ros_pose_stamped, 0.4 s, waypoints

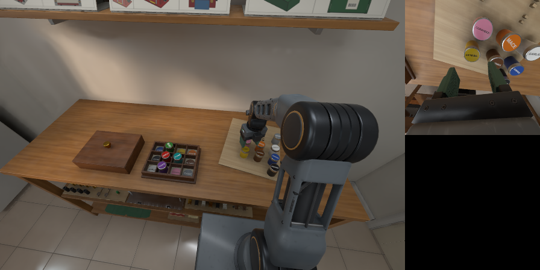R 492 14 1012, -1 0 -100, 34 -94 0, 59. Base. Camera 18 176 1569, 66 8 -75, 13 -99 0
pose: {position: {x: 0.4923, y: 0.0144, z: 1.0117}, orientation: {x: 0.985, y: 0.174, z: -0.004, w: 0.000}}
gripper: {position: 0.0589}
base: {forward: 0.0000, left: 0.0000, turn_left: 0.000}

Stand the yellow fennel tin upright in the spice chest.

pose: {position: {x: 0.4985, y: 0.0164, z: 0.9513}, orientation: {x: 0.985, y: 0.172, z: 0.001, w: 0.000}}
gripper: {position: 0.0573}
